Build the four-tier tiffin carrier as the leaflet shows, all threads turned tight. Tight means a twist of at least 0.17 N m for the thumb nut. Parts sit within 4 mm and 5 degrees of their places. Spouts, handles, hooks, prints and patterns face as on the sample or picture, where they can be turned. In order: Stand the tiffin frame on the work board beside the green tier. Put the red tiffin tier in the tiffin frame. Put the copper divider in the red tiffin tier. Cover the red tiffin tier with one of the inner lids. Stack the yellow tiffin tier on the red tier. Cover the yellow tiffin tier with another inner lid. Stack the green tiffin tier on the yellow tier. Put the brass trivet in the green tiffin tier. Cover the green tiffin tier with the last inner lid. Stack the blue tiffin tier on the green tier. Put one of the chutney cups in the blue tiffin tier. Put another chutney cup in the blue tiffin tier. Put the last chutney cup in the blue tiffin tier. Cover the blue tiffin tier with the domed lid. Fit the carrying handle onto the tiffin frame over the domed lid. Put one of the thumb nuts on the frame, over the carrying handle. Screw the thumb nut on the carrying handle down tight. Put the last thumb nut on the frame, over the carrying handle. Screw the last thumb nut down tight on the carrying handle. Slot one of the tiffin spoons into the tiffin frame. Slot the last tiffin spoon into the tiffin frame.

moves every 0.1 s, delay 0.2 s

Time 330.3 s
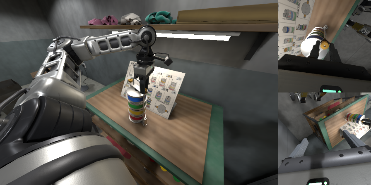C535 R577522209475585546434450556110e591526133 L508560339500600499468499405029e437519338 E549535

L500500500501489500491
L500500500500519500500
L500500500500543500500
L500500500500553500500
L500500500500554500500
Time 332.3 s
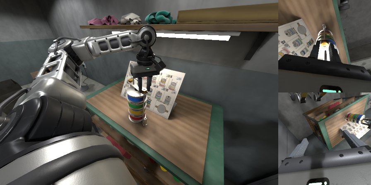C535 R577522209474585546434450556110e591526133 L508560339500600500408500460028e437519339 E549535

L500500500500446500500
L500500500500446500500
L500500500500449500500e499497499
L500500500500466500500
L500500500500485500500
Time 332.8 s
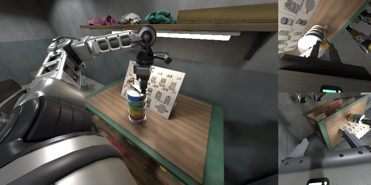C535 R577521209475585546434450556110e591526133 L508560339500600500487500401028e437518338 E549535

hold
L500500500
hold
hold
L500500500500500500472
hold
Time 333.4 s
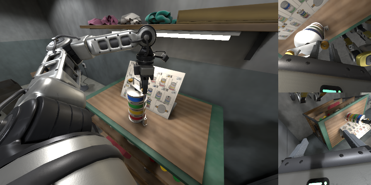C535 R577521209475585546434450556110e591526133 L508560339500600500510500400028e437518338 E549535

hold
hold
L500502500500504500500
L500506500500510500500
L500508500500517500500
L500508500500525500500
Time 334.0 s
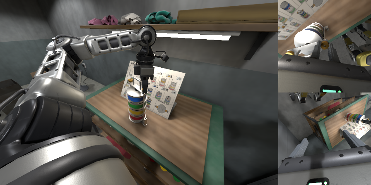C535 R577521209475585546434450556110e591526133 L508560339500600500507500400023e437518338 E549535

L500508500500530500500
L500508500500531500500
L500508500500530500500
L500508500499530500500
L500508500499531500500e497500499
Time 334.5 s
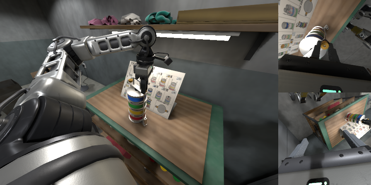C535 R577522209475585546434450556110e591526134 L508560339500600500462500407023e437519339 E549535

L500508500500531500500
L500508500500531501500
L500508500499531501500
L500508500499524501500
hold
